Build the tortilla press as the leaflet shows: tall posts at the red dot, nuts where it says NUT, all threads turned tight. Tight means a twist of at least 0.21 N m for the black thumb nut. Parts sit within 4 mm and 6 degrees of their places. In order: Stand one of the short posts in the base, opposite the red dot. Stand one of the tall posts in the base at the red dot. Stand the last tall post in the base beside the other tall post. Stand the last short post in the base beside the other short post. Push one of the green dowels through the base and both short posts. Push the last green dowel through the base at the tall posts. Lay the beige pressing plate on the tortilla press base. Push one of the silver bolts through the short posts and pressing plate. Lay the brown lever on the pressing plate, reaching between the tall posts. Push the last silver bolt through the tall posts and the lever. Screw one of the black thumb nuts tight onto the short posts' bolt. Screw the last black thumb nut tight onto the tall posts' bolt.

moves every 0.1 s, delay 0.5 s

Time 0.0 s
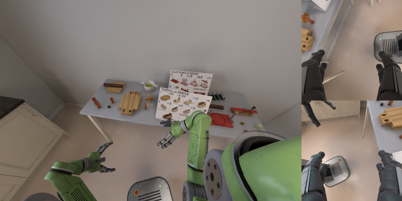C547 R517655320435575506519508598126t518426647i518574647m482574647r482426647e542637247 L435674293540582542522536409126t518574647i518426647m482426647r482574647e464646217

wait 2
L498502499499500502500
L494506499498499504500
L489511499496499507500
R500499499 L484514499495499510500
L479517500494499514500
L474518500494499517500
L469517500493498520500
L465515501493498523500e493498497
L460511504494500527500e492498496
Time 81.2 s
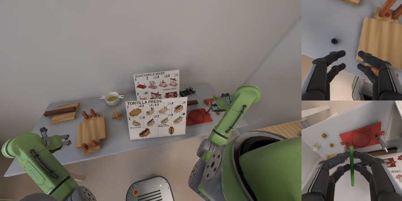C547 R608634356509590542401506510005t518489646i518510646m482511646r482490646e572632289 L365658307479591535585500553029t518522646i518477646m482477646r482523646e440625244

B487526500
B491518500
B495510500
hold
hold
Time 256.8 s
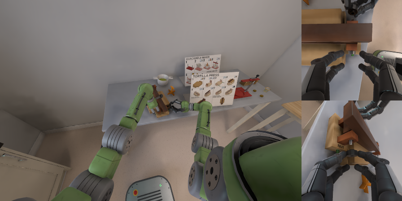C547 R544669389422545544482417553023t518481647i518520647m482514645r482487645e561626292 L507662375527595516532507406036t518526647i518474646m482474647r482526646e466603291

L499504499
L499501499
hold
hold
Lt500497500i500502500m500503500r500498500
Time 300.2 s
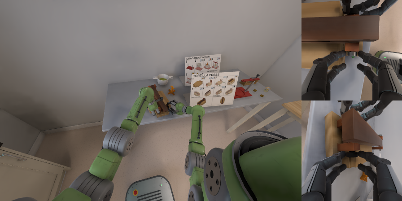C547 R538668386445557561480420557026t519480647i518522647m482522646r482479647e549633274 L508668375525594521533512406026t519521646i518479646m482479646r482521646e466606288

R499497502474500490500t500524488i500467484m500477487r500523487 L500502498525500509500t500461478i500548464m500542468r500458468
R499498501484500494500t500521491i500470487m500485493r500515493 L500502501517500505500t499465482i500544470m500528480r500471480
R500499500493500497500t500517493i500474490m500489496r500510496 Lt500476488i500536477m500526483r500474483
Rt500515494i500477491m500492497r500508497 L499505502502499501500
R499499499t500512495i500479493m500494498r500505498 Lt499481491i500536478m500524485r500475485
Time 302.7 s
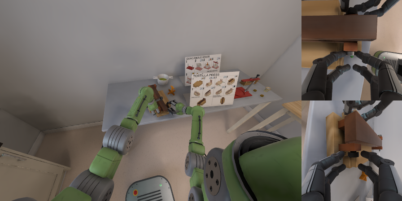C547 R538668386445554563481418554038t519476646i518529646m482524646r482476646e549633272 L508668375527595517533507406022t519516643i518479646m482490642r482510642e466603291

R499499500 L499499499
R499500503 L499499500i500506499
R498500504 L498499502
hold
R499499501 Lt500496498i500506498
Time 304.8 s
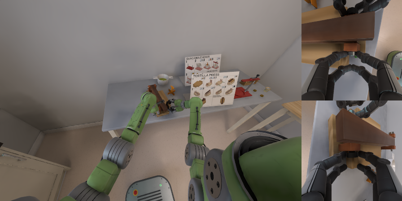C547 R538669388453579538473446580024t518482647i518521646m482520646r482481646e551625288 L507668376516586548529543414016t518515644i518483645m482496641r482505641e466618275

R500495499t500525488i500467483m500480490r500520490 L500499497508501502500t500475487i500540477m500528483r500472482
Rt501522491i500471487m500484493r500516493 Li500539478m500527484r500473483
Rt501520492i500474489m500487494r500513494 Lm500527483
R499496498500500500500t501517493i500476490m500489495r500510495 Lt499476487
R499497499t500513495i500481493m500495498r500505498 Lt499478490i500535482m500523486r500477486
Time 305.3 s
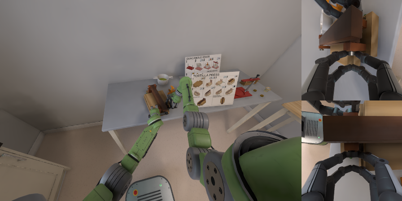C547 R538669387469595493468497595016t518485645i518517645m482505640r482495640e550607312 L507668376504557582519580444016t519514644i518482646m482495641r482505642e464630259

Rt500508497i500488496m500498499r500502499 Lt500485493i500525489m500516491r500484491
R499497499501500500500t500503499i500497499m500499500r500501500 L499499499499500500500t500495499i500508498m500505498r500495498
R499498498503500501500t500500499i500501500m500500499r500500499 L499499499497500499500t501500500i500499500m500499500r500501500
R499498498509500504500t500500499i500501500m500501500r500499500 L499498499492500497500t500501500i500499500
R500499497516500506500t500499499i500501499 L499498500485500495500t500501499i500498500m500499500r500501500
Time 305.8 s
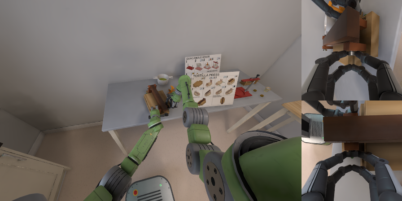C547 R538668387470595490468500595018t518485646i518518646m482506642r482495642e549603316 L507668376504553584518583447017t519515644i518482646m482495642r482505642e463632257

R500500496526501509500t500499500i500502500m500502500r500498500 L499498501477500492500t500502500i500499500m500498500r500501500
R500501495533500512500t500495499i500505499m500509501r500491501 L499498501469500490500t500505500i500496500m500493501r500507501
R500501494538500514500t500493500i500508500m500513503r500487503 L499497501464500488500t500508501i500496499m500488502r500512502
R500502495541500515500t500495500i500506500m500513503r500487503 L499497502461500486500t499506502i500497500m500487503r500513503
R501503496536500513500i500502501m500510503r500490503 L498497502466500488500t499502501i500499500m500490502r500510502
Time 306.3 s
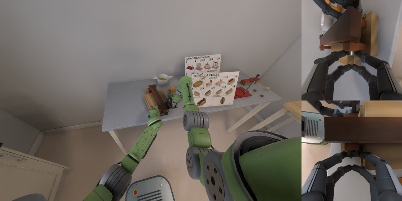C547 R538668387466594502468486594024t518481647i518521647m482508643r482493642e550609309 L507668376506563578521575438022t519517645i518479647m482493643r482507643e464629261

R502502497528501509500i500498500 L498497502474501491500i500501500
R501501498517501505500i500497500m500504501r500496501 L498498500485500494500m500497501r500503501
L498497499494500497500m500498501
R499500498 L499499497
Lr500501500
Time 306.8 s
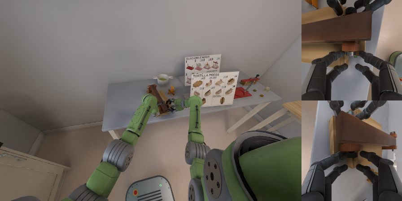C547 R538668387448568552477431568037t518475646i518528646m482520645r482480645e550628283 L507668376521592534532527409033t519525646i518476646m482481645r482519645e466614280

hold
hold
hold
R499500499
R499500499
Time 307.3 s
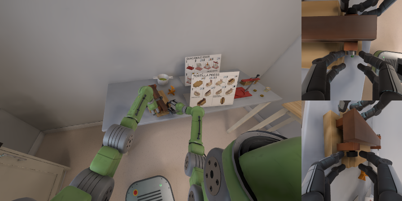C547 R538668387445553565482417553035t518475647i518525646m482525647r482476646e549634273 L508668376528595516532507406032t518524646i518476646m482477647r482523647e466604292

hold
hold
R500498499t500504500i500496500m500496500r500503500 L498499500t500497500i500503500m500504500r500496500
R500497499498499499500t500505500i500495500m500495500r500504500 L498499501502499501500t500496500i500505500m500505500r500495500
R499496500492499497500t500505500 L499500500508499503500t500496500m500505500r500495500
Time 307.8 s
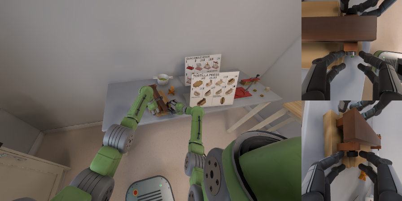C547 R538668387445553565482417553035t518475647i518525646m482525647r482475646e549634273 L508668376527595516532507406032t518524646i518476646m482477647r482524647e466604292

R498497500484499495500t500505500i500495500m500495500r500504500 L500500497515500505500t500496500i500505500m500505500r500495500
R498497500472500491500t500504500i500501500m500496500r500504500 L500501495525500509500t500496500i500505500m500504500r500495500
R498497501462500487500t500499500i500501500r500504500 L501501495535500512500t500496500i500500501
R499496502460500485500t500514494i500477491m500480491r500520492 L500501495538500513500t500493498i500512496m500512496r500489496
R499496502462500485500t500528485i500459477m500463478r500536479 L500500496536500513500t500481491i500531484m500528485r500473485
R499497502467500487500t500533481i500455471m500460472r500539473 L500500497531500511500t500481491i500532483m500527485r500474485
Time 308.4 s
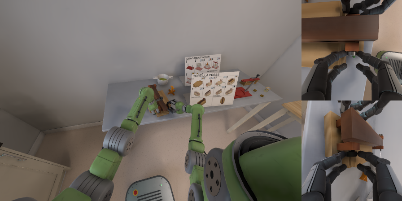C547 R538668387446559560480422559026t518479647i518521647m482520646r482479646e550633274 L507668377525594524532515407023t518520646i518481646m482481647r482519647e466605290

R499498501474500490500t500530483i500461477m500474483r500525483 L501501497525500508500t500481492i500531485m500519490r500481491
R500496499484500494500t500528486i500464481m500477487r500523487 L501500497517500505500t500482492i500529486m500516492r500484493
R500496498493500497500t501526488i500465483m500479489r500521489 Lm500517491r500483492
Rt501525488i500466483m500480489r500520489 Li500528487m500517492r500484492
Rt500524489i500467484m500482490r500519490 Lt500483493i500526488m500515493r500486493
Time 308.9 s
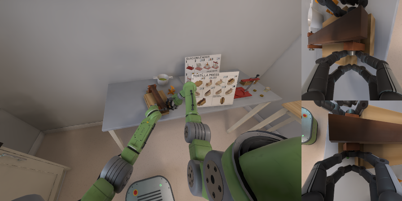C547 R538668387464593509468478592019t518482646i518518645m482504641r482494641e551614302 L507668377507569572523570432018t518516646i518482647m482495642r482506642e465625266

Rt500521491i500469486m500484492r500516492 Lt500484494i500525489m500514493r500487494
Rt500519492i500472488m500487493r500514493 L499499498t500485494i500524490m500513494r500488494
Rt500518492i500474489m500489494r500512494 Lt500486495i500522491m500511495r500490495
R499498498t500517493i500477491m500491495r500510495 Lt500487495i500520492m500509495r500491496
R499497498t500515494i500479492m500493496r500508496 Lt500488496i500519493m500508496r500493497
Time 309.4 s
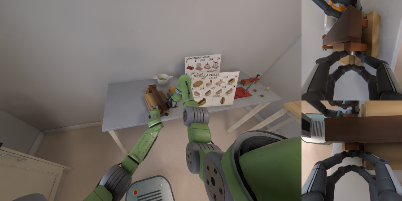C547 R539668387471595489467500594019t519483646i518518646m482504641r482494642e549602316 L507668376503554584519583447017t518516646i518483646m482495643r482505643e464631258

Ri500480493m500494497r500507497 Lt500489496i500517494m500507497r500494498
Rt500514495i500481493r500506498 Lt500490496i500516494m500506497r500495498
Ri500482493m500495498r500505498 Li500515494m500504498r500496498
Rt500513495i500483494m500496498r500504498 Lt500492497i500512495m500502499r500498499
Rt501512496i500485495m500497499r500503499 Li500512496r500499499
Rt500508497i500489496m500498499r500502499 Lt500495498i500508497m500502499
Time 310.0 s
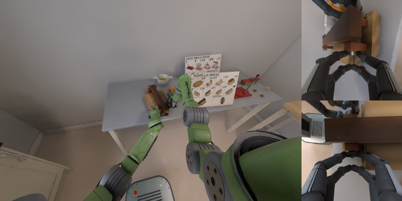C547 R539667387471595490467500594020t518482646i518518646m482505642r482494642e549602316 L507668376503554584519583447018t518517646i518483646m482494643r482506643e463631258

R499498498501500501500t500502499i500497499m500499500r500501500 Lt500498500i500503500m500501500r500499500
R499499498503500502500t500499500i500501500m500501500r500499500 L499498499498500499500t500501500i500499500m500499500r500499500
R500499498509500503500t500499500i500501500m500501500r500499500 L499498499492500497500t500501500i500499500r500501500
R500500497516500505500t500499500i500502500m500502500r500498500 L499498500485500495500t500502500i500498500m500498500r500502500
R500500496525500509500t500498500i500502500m500502500r500498500 L499497501476500492500t500502500i500498500m500497500r500503500
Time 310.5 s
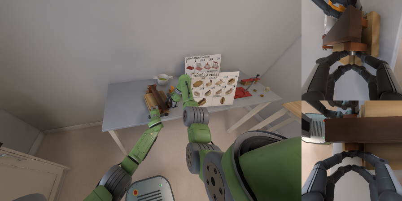C547 R539667387471595490467500594021t518482647i518519646m482506642r482493643e549602316 L507668376503554584519583447019t518517647i518483647m482494644r482507644e463631258

R501500495533500512500t500494499i500506499m500510501r500490501 L499497501469500489500t500506500i500494500m500490501r500510501
R501501495538500514500i500505500m500513503r500488503 L499497501464500487500t500505500m500488502r500512502
R500502495541500515500t500497500i500503500m500513503r500488503 L499498502461501486500i500497499m500488502r500511502
R500502496537500513500m500510502r500491502 L498497502466501488500t500499500r500508502
R501502498528501509500m500506501r500495501 L498497501474500491500m500495501
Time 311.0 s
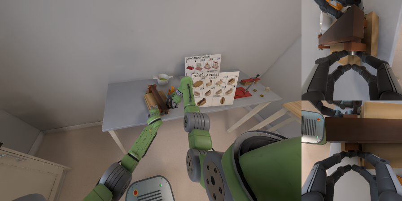C547 R539667387466594502467486594025t518480647i518521647m482507643r482491643e550607309 L507668376505562578522575438023t518520647i518481647m482492644r482508644e464628261

R501501499517501506500m500504501r500497501 L498498500484500495500
hold
Lr500501500
hold
hold
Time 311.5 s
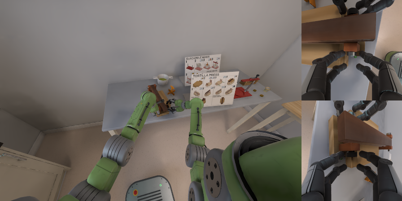C547 R538667387447565555477427564035t518474647i518526646m482521645r482478646e550629278 L507668377523593529532522408033t518525647i518476646m482479646r482521646e466609286

hold
hold
R498501499
hold
hold
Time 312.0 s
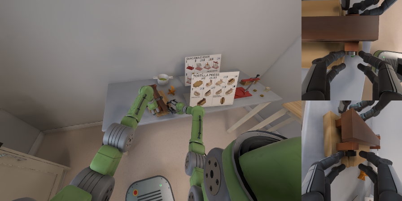C547 R539667387445553564482417553035t518475647i518525646m482525646r482475647e549633273 L507668376527595516532507406031t518523647i518476646m482477646r482523647e467602293

hold
R500499500t500501500m500499500r500501500 Lt500498499m500501500r500499500
R500499500498500499500t500505500i500496500m500496500r500505500 Lt500494499i500504500m500505500r500495500
R500498500492500497500 Lt500494500
R499497500484499494500t500505500i500496500m500496500r500505500 Lm500505500r500495500
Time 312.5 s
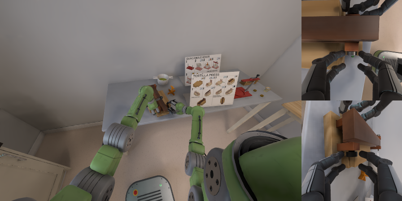C547 R538668387445553564482417553035t518475647i518525646m482525646r482475647e549633273 L507668376527595516532507406031t518523647i518476646m482477646r482523647e466602292

R498497501472499490500t500505500i500496500m500496500r500505500 Lt500496500i500504500m500505500r500495500e500508501
R498497502462500487500i500496500m500496500 L499499499500499499500t500501500i500504500
R499496503460501485500t500503499i500496499m500496499r500505499 Lt500493497i500509497m500508497r500491497
R499497502462500486500t500514494i500480492m500482492r500519491 L499500499t500481491i500525488m500524488r500476488
R499497501467500488500t501523488i500468484m500470484r500531483 Lt500475488i500530484m500529484r500471484
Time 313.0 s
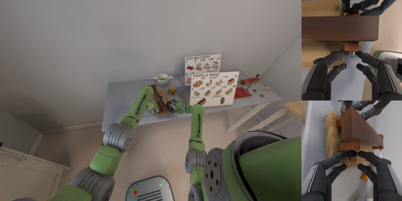C547 R539668387446559560480422559027t518479647i518522646m482522646r482479647e550632275 L507668376527595516532507406023t518518647i518479646m482481646r482520647e466602293

R499497501474500490500t500523489 Lt500475488i500532483m500525486r500476486
R499496500484500493500t500523490i500469486m500482492r500517491 L499498498m500521488
Rt500521491i500471487m500484493r500515493 Lm500520489r500480489
Rt500520491m500485493r500514493e500509505 Lt500477490i500531485m500519490
Rt500519492i500473489m500487494r500513494 Lt500478490i500530486m500518490r500482490
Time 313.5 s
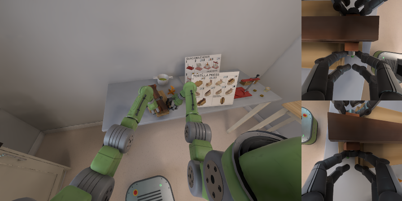C547 R539668387463593509468479592021t518482646i518519646m482510643r482492643e551613301 L507668376527595516533507406018t518516646i518482646m482494642r482506642e466605292

R499499498500500500500t500516493i500476490m500490495r500510495 Lt500479490i500529486m500517490
Rt500514495i500479492m500493497r500508497 Lt500481491i500527487m500515492r500485492
Rt500512496i500481493m500495498r500506498 Lt500483493i500525489m500513494r500487494
Ri500482494m500496498r500505498 Lt500484493i500524490m500511494r500488494
R500498498t500511496i500484495m500497499r500503499 Li500523491m500510495r500489495
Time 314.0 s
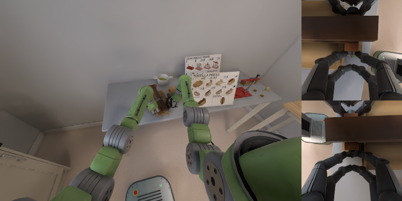C547 R539668387471595490467500594020t518483646i518519646m482506642r482495642e549602316 L508668376527595516533507406017t518515646i518482646m482495642r482505642e466605292

R500497497t500509497i500487496m500499500r500501500 Lt500485494i500521491m500509495r500490495
Rt500507497i500489496m500501500r500499500 Lt500486494i500520492m500509496r500491496
Rt500506498i500491497m500503501r500497501 Lm500508496r500492496
Rt500504498i501492497m500504501r500496501 Li500519492
Lt500487495m500507497
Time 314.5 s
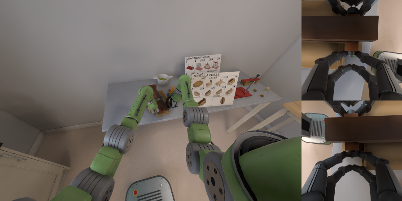C547 R539668387471595490467500594021t518483647i518520646m482507643r482495643e549602316 L507668376527595516533507406018t518516646i518482646m482495642r482506642e466605292

Rt500504499i500494498m500501500r500499500 Lr500493497
R500498498501500500500t500502500i500498500m500499500r500501500
R500498498503500501500t500500501i500501500
R500499498509500504500t500499500i500502500m500500499r500500499 Lt500487495i500517493m500506497r500494497
R500500497516500506500t500498500i500502500m500502500r500498500 Lt500488495
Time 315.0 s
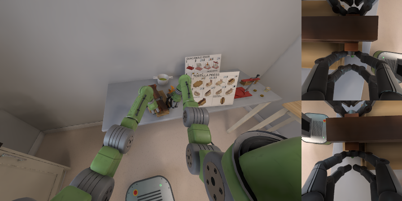C547 R539668386471595490467500594022t518482647i518520647m482510644r482492644e549602315 L507668376527595516533507406018t518516646i518482646m482494642r482506643e466605292

R500500495526500509500t500498499i500503500m500503500r500497500 Li500516494m500505498
R500500495533500512500t500494499i500506500m500509501r500490501 Lr500495498
R500501494538500514500i500504500m500511502r500488502
R500502495542500514500i500501500m500510502r500488502
R501501496537500512500t500499500m500507502r500492502
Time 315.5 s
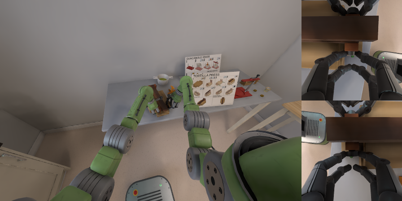C547 R539668387468595498467490594025t518481647i518522647m482510643r482492643e550605312 L508668376527595516533507406018t518516646i518482646m482494643r482506643e466605291

R501501498528501509500r500495501
R500501499516501506500i500499500m500503501r500497501
R500501499507500503500 Lt500489496m500505498
R500500499
Li500515494
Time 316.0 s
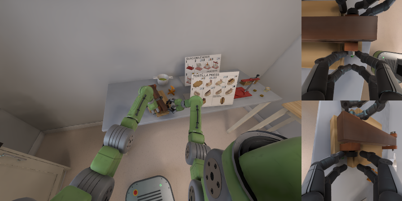C547 R539667387449569552476431568036t518475646i518527647m482521645r482479645e550626282 L507668376527595516533507406018t518516646i518482646m482494643r482506643e466605292

Lm500504498r500496498
Li500514495
Rt500503500i500496500m500496500r500504500
R498500500499500500500t500504500i500495500m500495500r500505500
R497500501496500499500t500504500i500495500
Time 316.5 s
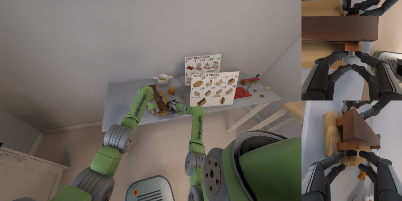C547 R539667387445553565482417552034t518475646i518525647m482525647r482475646e549633272 L507668376527595516533507406019t518516647i518482646m482494643r482506643e466605292

R497499501490500496500t500504500i500494500m500495500r500505500
R498498500482500493500t500504500m500496500r500504500
R498498501470499490500t500501500i500496499m500497499r500503499
R498497502461500487500t500517493i500474488m500476489r500524489
R499497503460500486500t500529484i500457473m500460475r500540475 Lt500490496m500503498r500497498
R499498502463500486500t500532482i500456471m500462474r500538474 Lm500503499
